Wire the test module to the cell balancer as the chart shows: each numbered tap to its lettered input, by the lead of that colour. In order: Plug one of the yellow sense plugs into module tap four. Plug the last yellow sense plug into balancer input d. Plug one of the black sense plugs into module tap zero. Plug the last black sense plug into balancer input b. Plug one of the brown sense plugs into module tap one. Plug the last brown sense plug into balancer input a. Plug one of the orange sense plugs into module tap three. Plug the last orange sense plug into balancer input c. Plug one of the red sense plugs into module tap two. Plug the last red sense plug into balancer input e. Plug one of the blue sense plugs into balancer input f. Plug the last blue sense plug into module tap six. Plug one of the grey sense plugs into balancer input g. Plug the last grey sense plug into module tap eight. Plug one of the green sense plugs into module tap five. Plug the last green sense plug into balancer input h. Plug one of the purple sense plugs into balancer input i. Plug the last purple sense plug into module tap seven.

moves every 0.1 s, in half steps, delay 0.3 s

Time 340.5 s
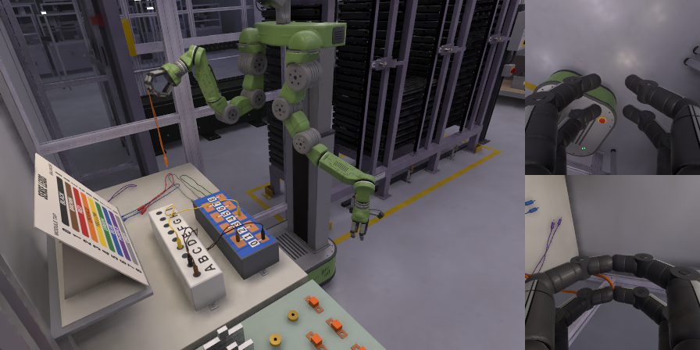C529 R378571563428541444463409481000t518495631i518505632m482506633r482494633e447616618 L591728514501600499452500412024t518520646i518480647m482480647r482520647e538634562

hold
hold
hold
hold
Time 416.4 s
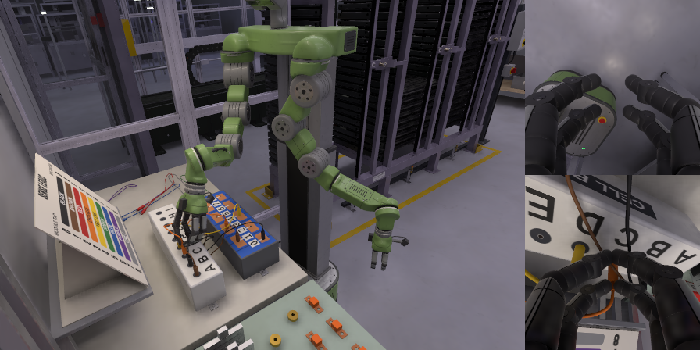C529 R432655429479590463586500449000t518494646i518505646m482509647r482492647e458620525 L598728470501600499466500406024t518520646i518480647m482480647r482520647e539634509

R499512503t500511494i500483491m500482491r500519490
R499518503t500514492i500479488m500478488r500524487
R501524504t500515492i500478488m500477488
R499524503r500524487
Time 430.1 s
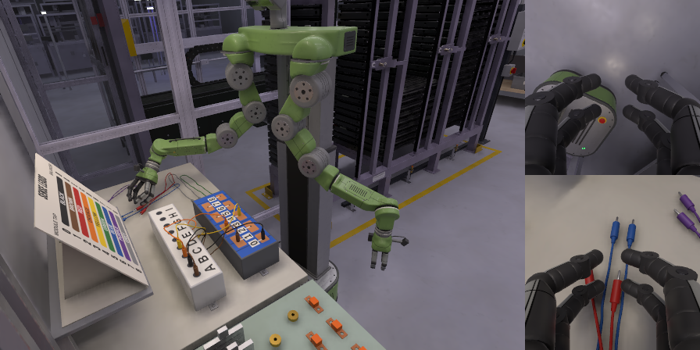C529 R352678523469565431408497539017t518484646i518517646m482517647r482483646e448631581 L598728470501600499466500406024t518520646i518480647m482480647r482520647e539634509

R511500485508486494500
R505500497
hold
hold
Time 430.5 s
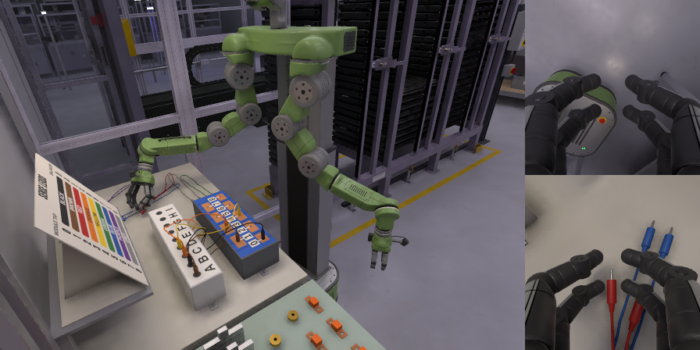C529 R356679515487576437402499520017t518484646i518517646m482517647r482483646e439627577 L598728470501600499466500406024t518520646i518480647m482480647r482520647e539634509

R500504500506502498500
R499512498511504498500
R498520497513504498500
R499524498511504498500
R500518500507502500500
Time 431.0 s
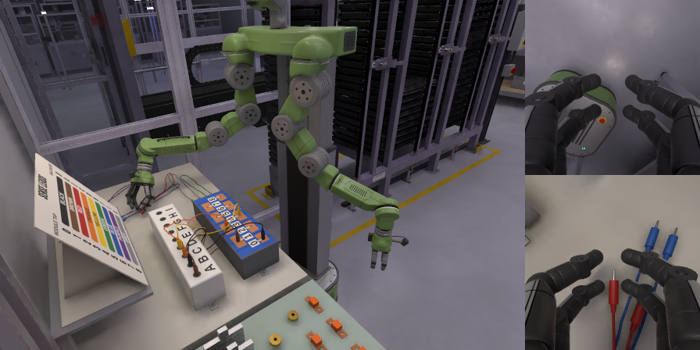C529 R357680515488578439402500520017t518484646i518517646m482517647r482483646e437626575 L598728470501600499466500406024t518520646i518480647m482480647r482520647e539634509

R500510500t500502500i500497500m500497500r500502500
R501504502t500504500i500495500m500495500r500504500
Rm500495500
Rt500504500i500495500m500495500r500504500
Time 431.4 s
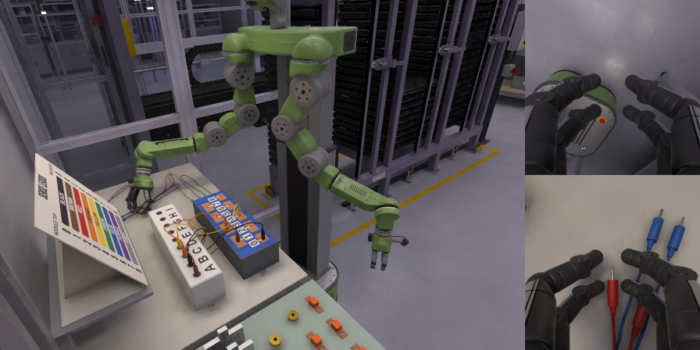C529 R356684514488582445402500521017t518484646i518517647m482516647r482483646e436626574 L598728470501600499466500406024t518520646i518480647m482480647r482520647e539634509

Rt500504500i500495500m500495500r500504500
Rt500504500i500495500m500499500r500499500
Rt500504501i500495500r500499500
Rt500504501i500495500
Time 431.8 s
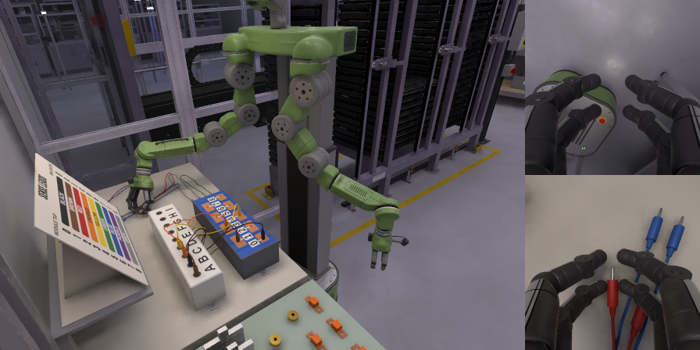C529 R356684514487582445402499522008t518488646i518512647m482513647r482486646e436626574 L598728470501600499466500406024t518520646i518480647m482480647r482520647e539634509

Rt500504500
Rt500502498i500495497m500494498r500505498
Rt500502498i500495497m500493498r500506498
R510504500501496497500
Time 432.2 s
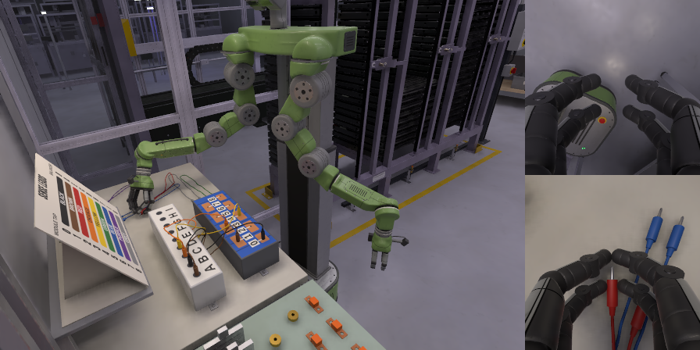C529 R356684514487582445402499522000t518493647i518507647m482512647r482486647e436626574 L598728470501600499466500406024t518520646i518480647m482480647r482520647e539634509

R519502499499492498500
R525502497499488498500
R530502498500486500500
R532502497500484500500
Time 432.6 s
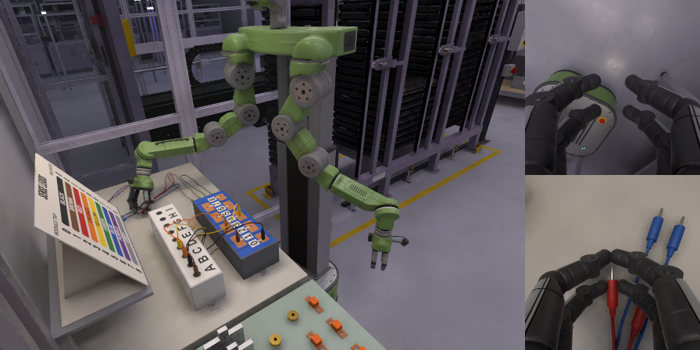C529 R357684514489583445402500520000t518493646i518505646m482511647r482487646e437626574 L598728470501600499466500406024t518520646i518480647m482480647r482520647e539634509

R532502497499484498500
R525500497499486498500
R519500499499490498500i500497498m500495498r500504499
R510500500t500499499i500500499m500497498r500502499
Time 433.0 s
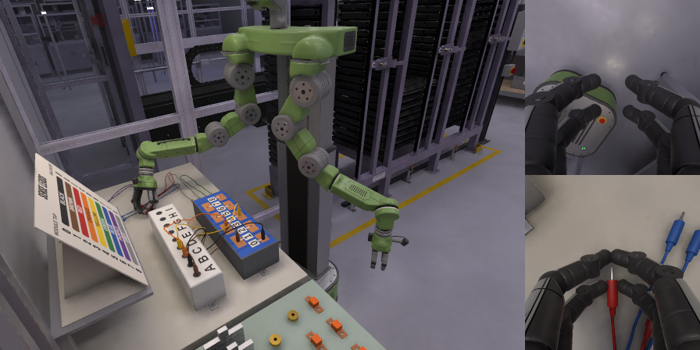C529 R362684513493582444401499512000t518493646i518505646m482511647r482487646e439626574 L598728470501600499466500406024t518520646i518480647m482480647r482520647e539634509

R506500501t500494500i500507500m500502499r500498500
Rt500491500i500511500m500506500r500496500
Rt500492501i500510501r500496501
R501500502i500507501m500506501r500496501
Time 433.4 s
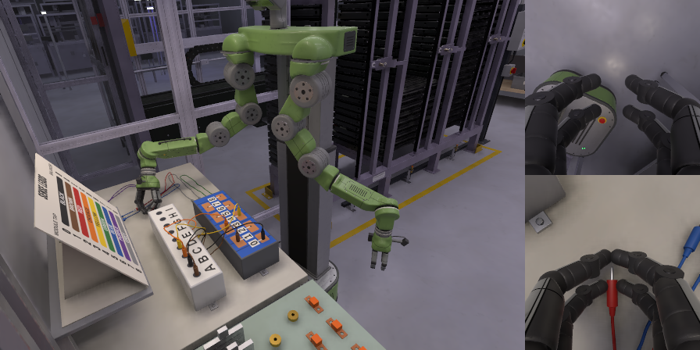C529 R366684513497582443400500505000t518492646i518506646m482511646r482487646e440626575 L598728470501600499466500406024t518520646i518480647m482480647r482520647e539634509

Rt500498500r500496501
Rm500504501
R501498502t500501500i500499500m500502501r500498501
R501488502t500501500i500499500
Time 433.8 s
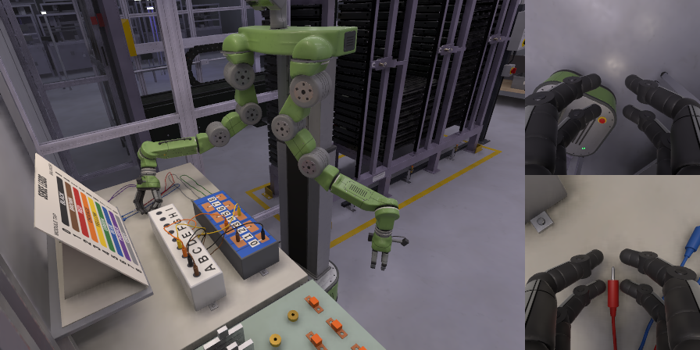C529 R366684513498582443400500504017t518483647i518516646m482516646r482484646e440626575 L598728470501600499466500406024t518520646i518480647m482480647r482520647e539634509

R499476503498500501500
R499464513484500501500m500499500r500501500
R503464525464500501500m500498499r500502499e518516526 Le500498500
R503476537445498501500
R503490544438498502500
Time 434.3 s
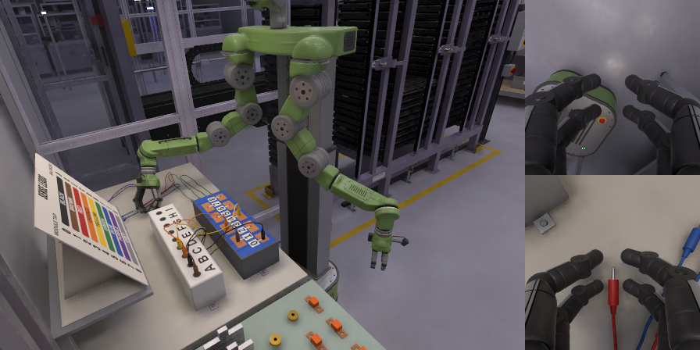C529 R366681513497581442400500504017t518484647i518516647m482519647r482482647e441626576 L598728470501600499466500406024t518520646i518480647m482480647r482520647e539634509

R503496539445500501500m500499500
R500500529458502502500
R500500514477500501500
R501500504490500500500
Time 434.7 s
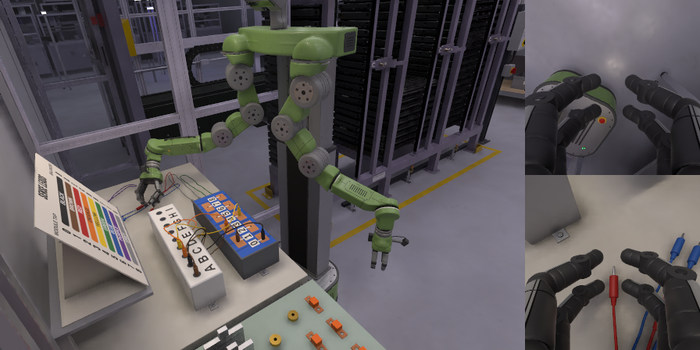C529 R366676519497559419400500504017t518484647i518516647m482517646r482483646e443630581 L598728470501600499466500406024t518520646i518480647m482480647r482520647e539634509

hold
hold
R501510502501502502500t500501500i500499500m500499500e498490501 Le503488498
R501522502r500501500e500492500
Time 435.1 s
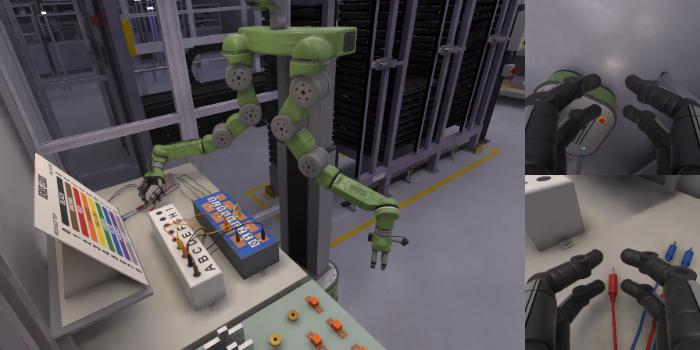C529 R366676522497542409400501504017t518484647i518516647m482517646r482483646e443632584 L598728470501600499466500406024t518520646i518480647m482480647r482520647e539634509

R501530502
R501534502500502500500
R501526502
R501520502
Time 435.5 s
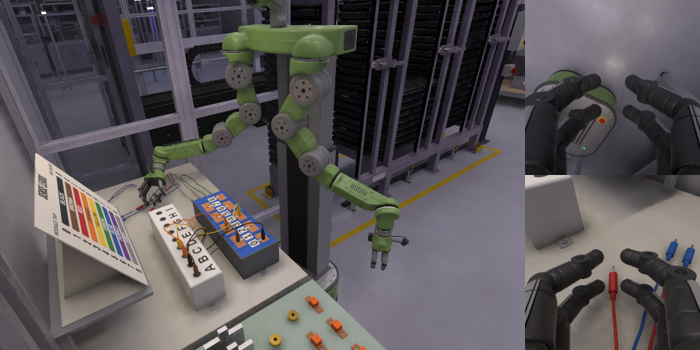C529 R366678522496542409400500505016t518484647i518516647m482516646r482483646e443631583 L598728470501600499466500406024t518520646i518480647m482480647r482520647e540633509

hold
hold
R503502501m500501500
Rt500505500i500495500m500495500r500504500
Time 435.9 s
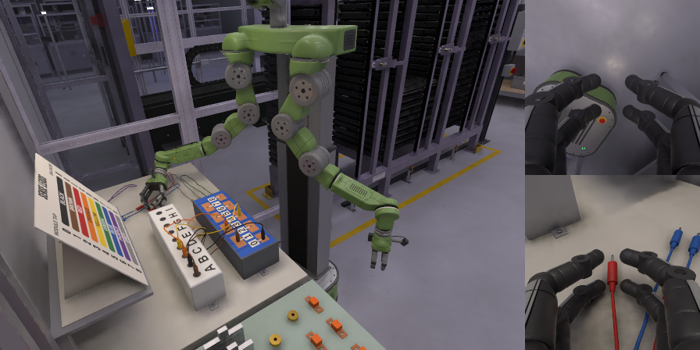C529 R366684522495542409400500506015t518485647i518515647m482516646r482484646e442632583 L598728470501600499466500406024t518520646i518480647m482480647r482520647e539633509

hold
Rt500505500i500495500r500505500
Rt500505500i500495500m500495500r500505500
Rt500505500i500495500m500495500r500505500
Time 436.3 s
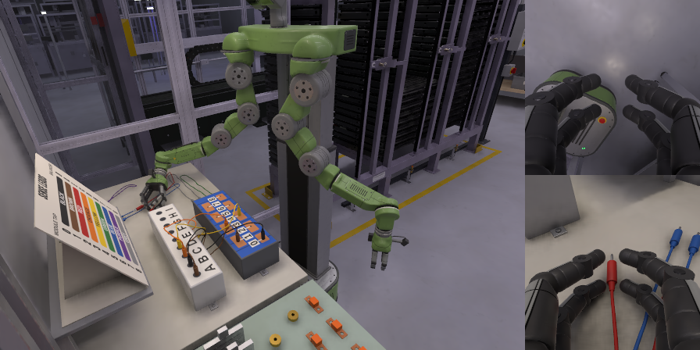C529 R366684522495542409400500506010t518487647i518513647m482514647r482485647e442632583 L598728470501600499466500406024t518520646i518480647m482480647r482520647e539633509

Rt500505500i500495500m500495500r500506500
Rt500501500i500499499m500498499r500502499
Rt500503498i500494497m500494497r500507497
Rt500506496i500489494m500489494r500512494
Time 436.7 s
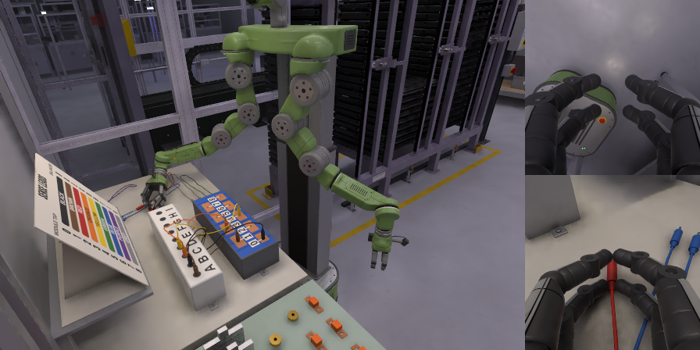C529 R366684522495542409400500506000t518494647i518508647m482509647r482488648e442632583 L598728470501600499466500406024t518520646i518480647m482480647r482520647e539633509

Rt500508496i500487494m500487494r500515493
Rt500502499i500496498m500496498r500506497
Rt500503499i500494498m500494498r500508497
Rt500507497i500489495m500488495r500513495
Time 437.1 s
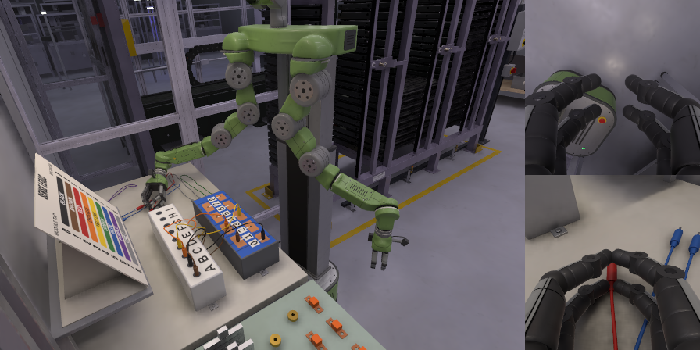C529 R366684522495542409400500506000t518494646i518506646m482508646r482489646e442632583 L598728470501600499466500406024t518520646i518480647m482480647r482520647e539633509

Rt500509495i500486493m500485493r500516493
hold
Rt500509496i500487494
hold
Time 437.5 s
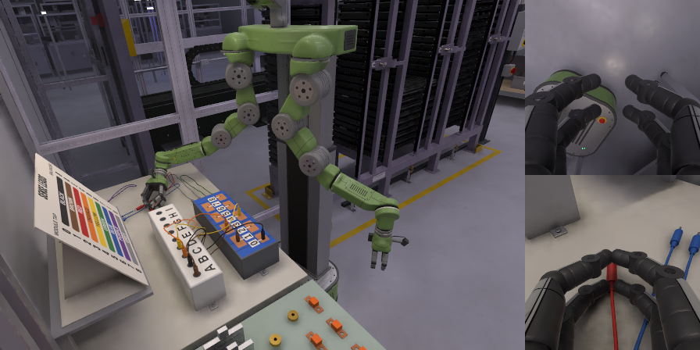C529 R366684522495542409400500506000t518494646i518506646m482508646r482490646e442632583 L598728470501600499466500406024t518520646i518480647m482480647r482520647e539633509

hold
R500490500501498502500
R496474498503494501500
R488448494506486501500
R483430490507478500500
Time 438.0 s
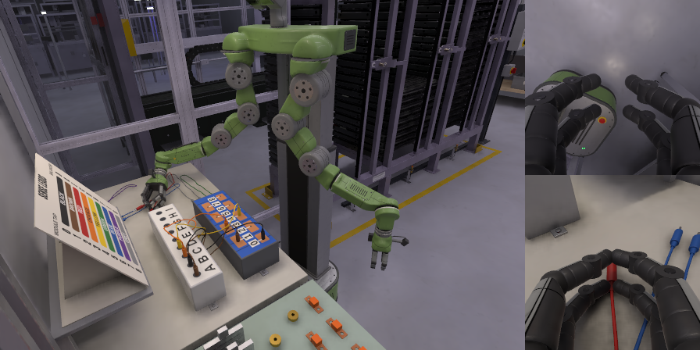C529 R366684522495542409400500506000t518495646i518506646m482508646r482490646e442632583 L598728470501600499466500406024t518520646i518480647m482480647r482520647e539633509

R480414485510472500500
R478402481510468500500
R480392475510468500500
R489392466508470502500
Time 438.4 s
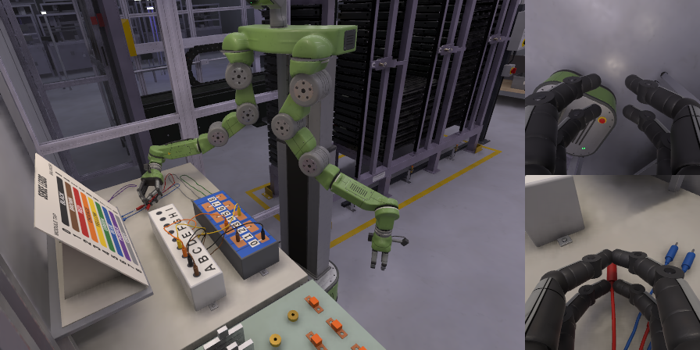C529 R364675521503545411400499497000t518495646i518506646m482508646r482490646e437629583 L598728470501600499466500406024t518520646i518480647m482480647r482520647e539633509

R506396452508474502500
R521398439507478503500
R536404429504486502500
R546410422503490501500
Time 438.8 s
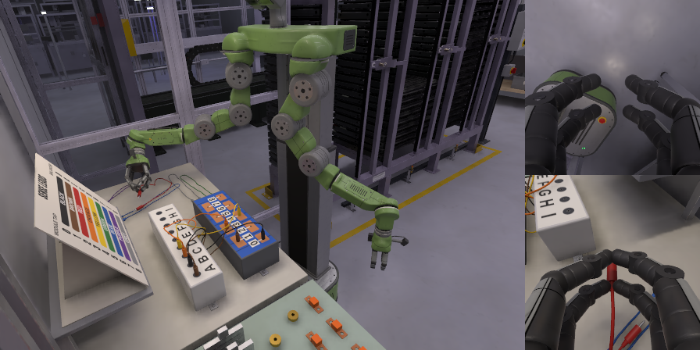C529 R361654516521551417403500475000t518495646i518506646m482508646r482490646e424617579 L598728470501600499466500406024t518520646i518480647m482480647r482520647e539633509

R558420419503492501500
R566430420503490501500
R575440422504484502500
R580448425508474504500
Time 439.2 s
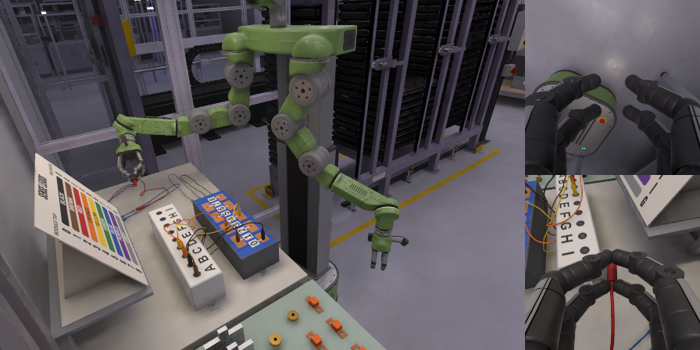C529 R369633499530555422407500464000t518495646i518506646m482508646r482490646e424607570 L598728470501600499466500406024t518520646i518480647m482480647r482520647e539633509

R583460430512466506500
R584470435513460508500e497464443
R583480440514456510500e498464438
R583490445514454513500
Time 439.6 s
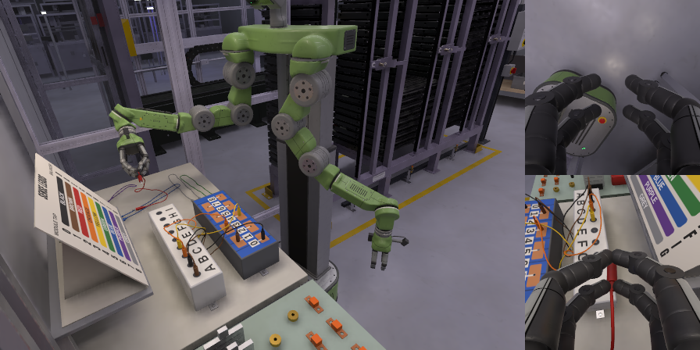C529 R382622485537559428411499454000t518495646i518506646m482508646r482490646e426603564 L598728470501600499466500406024t518520646i518480647m482480647r482520647e539633509

R582498450513452515500
R581504456513450515500
R579506460512450518500
R579510463511450519500
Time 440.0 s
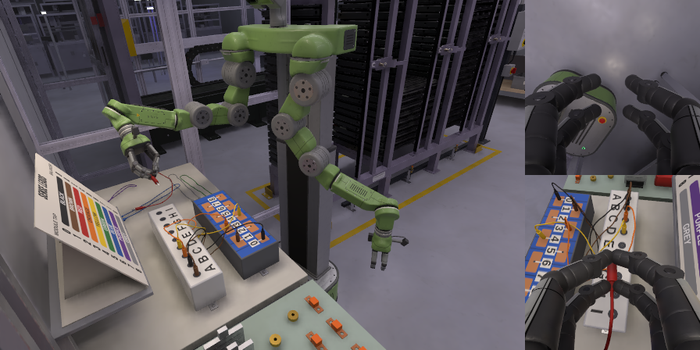C529 R400618472551569448429499429000t518495646i518506646m482508646r482490646e426595551 L598728470501600500466500406024t518520646i518480647m482480647r482520647e540632509

R577510467508450522500
R574510471506450523500
R573510476504450524500
R573512479503448525500
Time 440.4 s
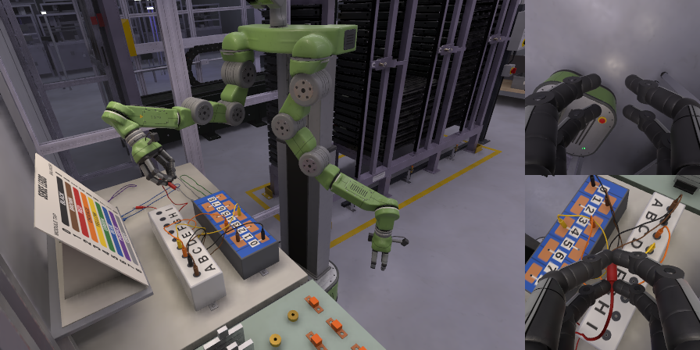C529 R417620464556579475459500409000t518495646i518506646m482508646r482490646e430587538 L598728470501600500466500406024t518520646i518480647m482480647r482520647e540633509

R571512480500448524500
R569514484497448524500
R567516488495446525500
R566516491493446525500
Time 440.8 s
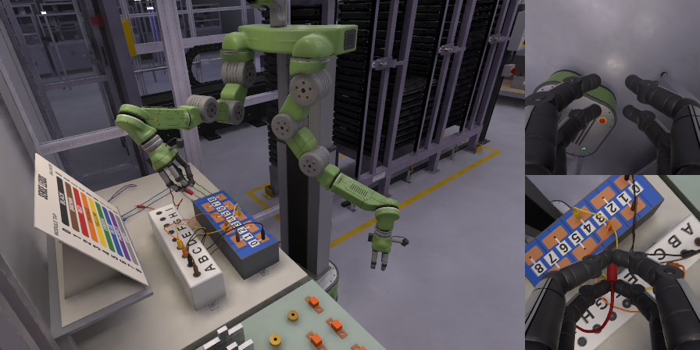C529 R432623458547588497495500400000t518495646i518506646m482508646r482490646e438582527 L598728470501600500466500406024t518520646i518480647m482480647r482520647e540633509

R564516495490446524500
R562516498487446524500
R560518502486446522500
R557520505483444521500e552538520
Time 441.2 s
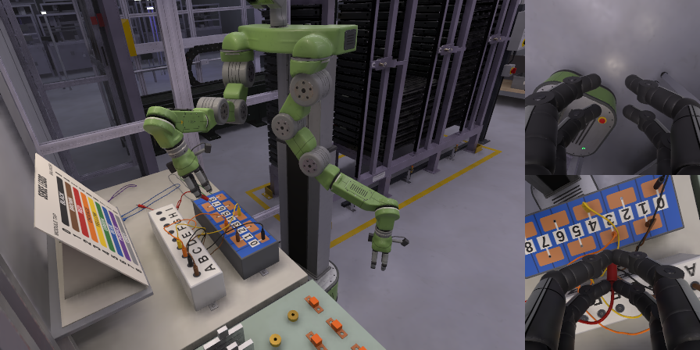C529 R447627455526596510538499408000t518495646i518506646m482508646r482490646e452584521 L598728470501600500466500406024t518520646i518480647m482480647r482520647e540633509

R552522508480444521500e549544529 Le500498500
R550520512479444519500e543552538 Le502496499
R546522517477442516500e536558548 Le502496499
R541524520475442513500
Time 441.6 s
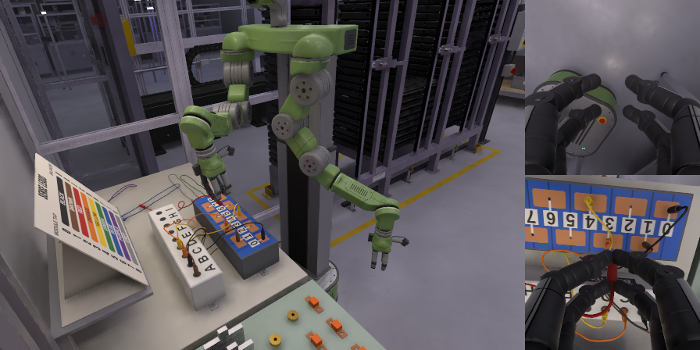C529 R459632454507600506572499430000t518495646i518506646m482507646r482490646e463593526 L598728470501600500466500406024t518520646i518480647m482480647r482520647e539632509

R535524527474442511500e519566567 Le502498499
R530526530472442509500
R529528531470444506500
R527530532470444502500
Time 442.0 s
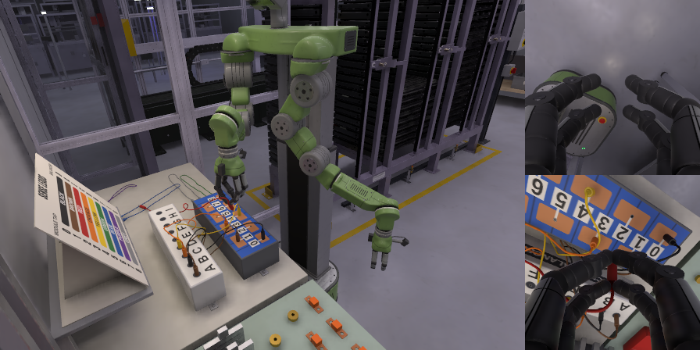C529 R467636456497600491592499460000t518495646i518506646m482507646r482490646e469603534 L598728470501600500466500406024t518520646i518480647m482480647r482520647e540632509

R525530529473448499500
R520528522477458499500
R516528516484474499500
R510524510492488498500
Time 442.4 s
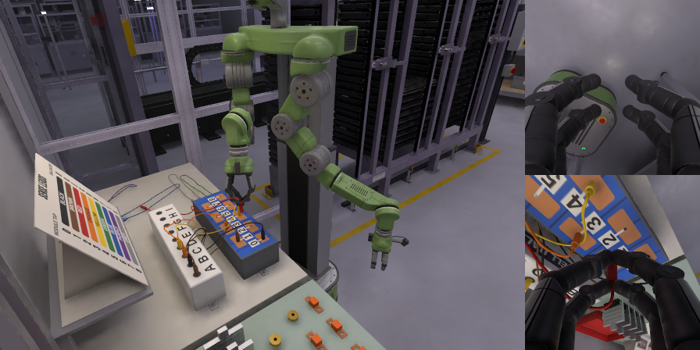C529 R474643462502594467600500505000t518495646i518506646m482507646r482490646e470622552 L598728470501600499466500406024t518520646i518480647m482480647r482520647e540632509

R505514507
hold
hold
hold
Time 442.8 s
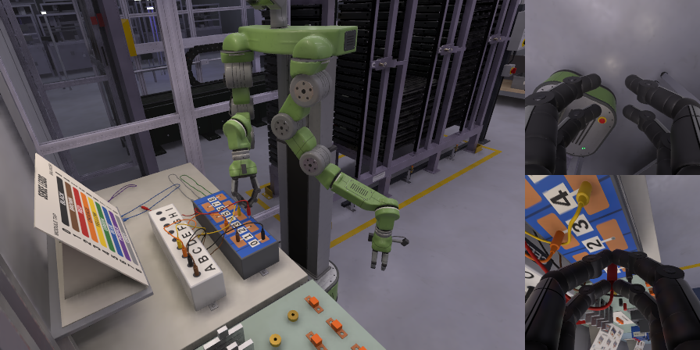C529 R477648465508591459598500521000t518495646i518506646m482507646r482490646e469627558 L598728470501600499466500406024t518520646i518480647m482480647r482520647e540632509

hold
hold
hold
R499500503
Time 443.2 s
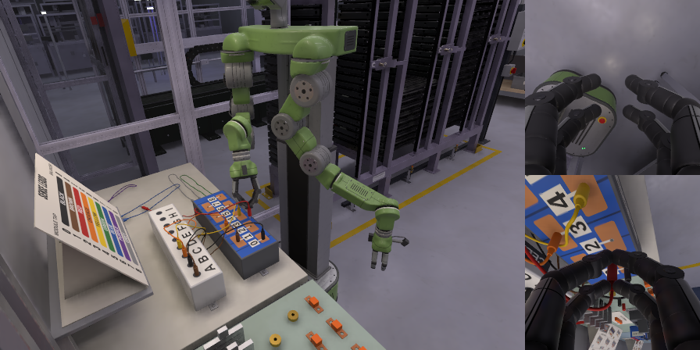C529 R477648465509591459598500521000t518495646i518506646m482507646r482490646e469627559 L598728470501600499466500406024t518520646i518480647m482480647r482520647e540632509

hold
hold
hold
R498508504
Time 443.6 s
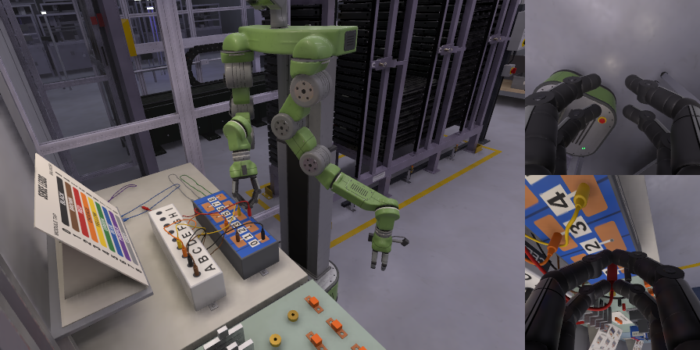C529 R477648465509591459598500521000t518495646i518506646m482507646r482490646e469627559 L598728470501600499466500406024t518520646i518480647m482480647r482520647e540632509

R498518504499498498500
R498526504
R498528501
R499522503
R499514503
